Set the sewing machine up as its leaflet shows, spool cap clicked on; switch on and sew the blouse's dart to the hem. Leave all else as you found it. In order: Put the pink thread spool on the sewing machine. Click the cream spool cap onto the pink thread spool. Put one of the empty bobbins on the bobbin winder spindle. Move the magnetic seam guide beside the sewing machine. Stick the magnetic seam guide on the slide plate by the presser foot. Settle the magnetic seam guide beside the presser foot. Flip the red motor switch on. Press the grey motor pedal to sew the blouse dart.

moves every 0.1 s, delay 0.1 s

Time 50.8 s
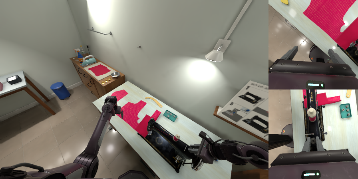C543 R588657286471592528569500572018e632546213 L462674349500600500599500489110e449623259

hold
hold
hold
hold
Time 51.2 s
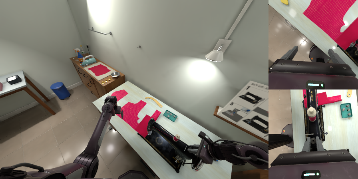C543 R588658285471592528569500572018e632546213 L462674349500600500599500489110e449623259

hold
R499503499500500500508
R499506499
R499505499
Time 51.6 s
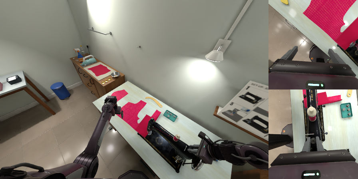C543 R588659285471592528569500572018e632547213 L462674349500600500599500489110e449623259

R499503498
R499502498
hold
hold
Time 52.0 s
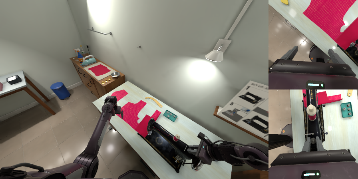C543 R588661285471592528569500572018e632547214 L462674349500600500599500489110e449623259

hold
hold
R499499499500500500510
hold
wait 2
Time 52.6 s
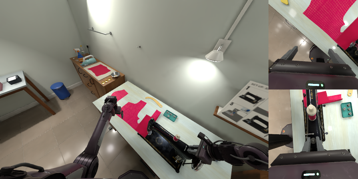C543 R588661285471592528569500572018e632547214 L462674349500600500599500489110e449623259

hold
hold
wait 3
R499487499
R503475501501501501511
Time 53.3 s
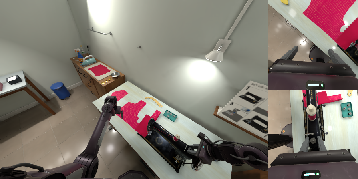C543 R588660285471592528569500572028e632547214 L462674349500600500599500489110e449623259

R517472507504505504500
R533476513508510507500
R547484517511514509500
R556494519512517509500
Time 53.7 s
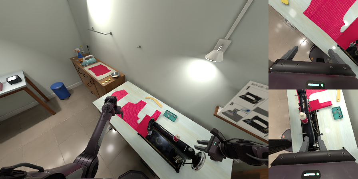C543 R602649291468585542579500562039e630538206 L462674349500600500599500489110e449623259

R560506514510522507500e500505496
R560517507507526504500
R556528498503529500500
R551538489498530499500
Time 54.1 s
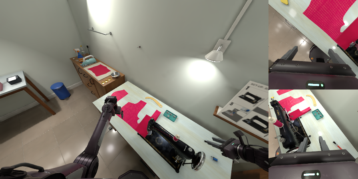C543 R625654295478578559594500534039e629540205 L462674349500600500599500489110e449623259

R546543485495530499500
R543547484494529499500
R539551484494527499500
R535553485494524500500
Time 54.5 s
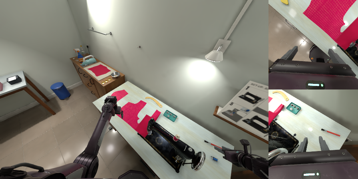C543 R646674289505582557600501491039e632548212 L462674349500600500599500489110e449623259

R530554486495521501500
R524555487495518501500
R517549489496514500500
R511541492497510500500
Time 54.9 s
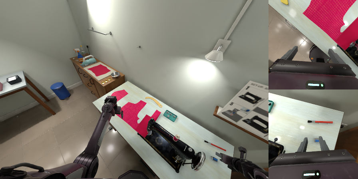C543 R660700283519587546592500461039e630569227 L461674349500600500599500489110e449623259

R506529494498506500500
R501519497
R499509498
hold
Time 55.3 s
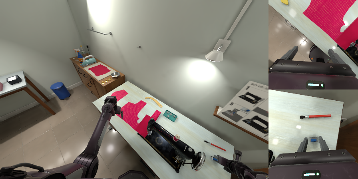C543 R662709282521587544590500456039e628577231 L461674349500600500599500489110e449623259

hold
hold
hold
R499510499
R499520499e489523512
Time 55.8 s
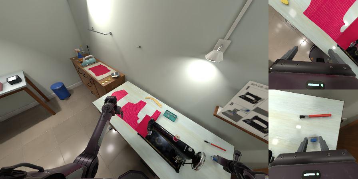C543 R662710282522587544590500456039e628578231 L462674349500600500599500489110e449623259

R499519499
R500511501
R499505499
hold
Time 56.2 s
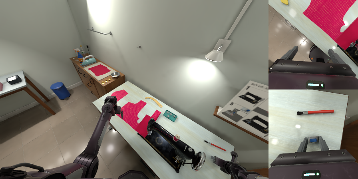C543 R662717282522587544590500456039e623586234 L462674349500600500599500489110e449623259

hold
hold
hold
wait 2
R500499499
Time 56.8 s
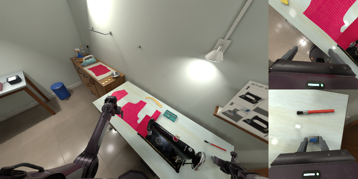C543 R662718282522587544590500456039e623586235 L462674349500600500599500489110e449623259

hold
hold
R500498500
hold
R499498499500500500460
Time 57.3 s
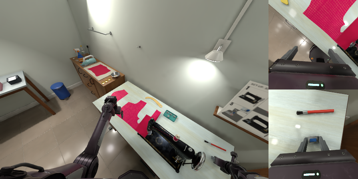C543 R662718282522587544590500456039e623586235 L462674349500600500599500489110e449623259

R499499499
hold
hold
hold
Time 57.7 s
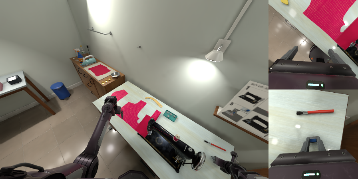C543 R662718282522587544590500456023e623586235 L462674349500600500599500489110e449623259

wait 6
R498498498
hold
hold
R499499500
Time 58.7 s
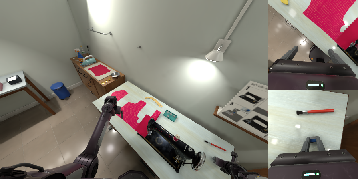C543 R662717282522587543590500456023e623586234 L462674349500600500599500489110e449623259

R499497500
R498486499
R496475496500497500500
R485472484500489500500
R472476473500482500500
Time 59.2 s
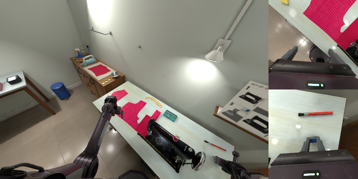C543 R661712281521587544590500457023e626580232 L462674349500600500599500489110e449623259

R460484466501480500500
R452492464501481500500
R447497466500485500500
R445499469500490501500
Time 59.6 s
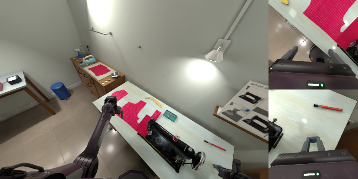C543 R646705268509587548599499484023e630570225 L461674349500600500599500489110e449623259

R445500470500493501500
R444500472500495500500e499505501
R443501473500496500500
R443501476501497500500
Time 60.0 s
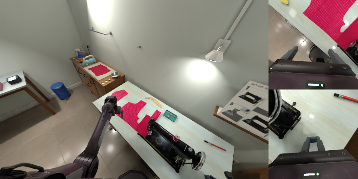C543 R622705255502588548600500496023e631569223 L462674349500600500599500489110e449623259

R442502478500497500500
R440501486500496500500
R439501495500495500500
R440501504500495500500e489525511
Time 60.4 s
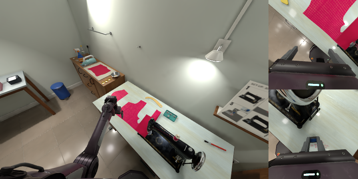C543 R596706247500588548600500501023e628578224 L462673349500600500599500489110e449623259

R442500516500495500500e488524515
R445500527500494500500e488521516
R451500534500493500500e489517518
R456499541500494501500e489514520
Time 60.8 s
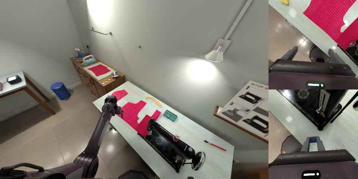C543 R571706253496588548600500510023e623588229 L462674349500600500599500489110e449623259

R459500545500494501500e489512522
R461500547500494500500e487512524
R464502546500494500500e485512524
R467505543500494500500e483513523
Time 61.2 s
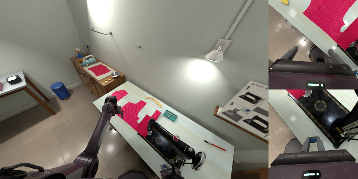C543 R553706273491587548598500519023e618594239 L462674349500600500599500489110e449623259

R472509535500495500500e482513520
R480513525500497500500
R489516512
R496517502500499500500
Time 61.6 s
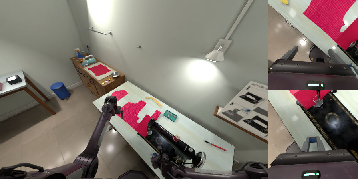C543 R540712289487587547597500526023e609602247 L462674348500600500599500489110e449623258

R499513499
R500509499
hold
hold
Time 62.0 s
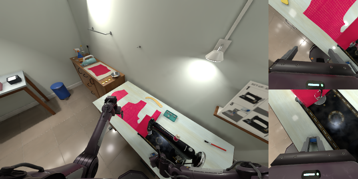C543 R540717290487587547596500527023e606604247 L462674349500600500599500489110e449623259

hold
hold
R500500499
R501500499
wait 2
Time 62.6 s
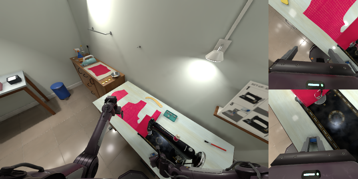C543 R540718290487587547596500527023e606604247 L462674349500600500599500489110e449623259

hold
R500500499500500500513
hold
hold
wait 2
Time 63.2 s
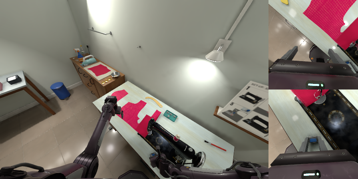C543 R540718290487587547596500527036e606604247 L462674349500600500599500489110e449623259

hold
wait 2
R499487500500501500500
R498474503500502500494
R493467515501509500500e506492505
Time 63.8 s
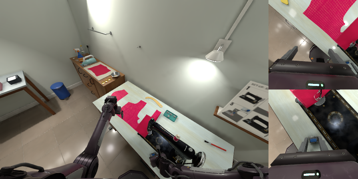C543 R540714290487587547597500526036e607603247 L462674349500600500599500489110e449623259

R487466529502517500500
R482468540502524500500
R480471545502528500500
R481472541503528499500
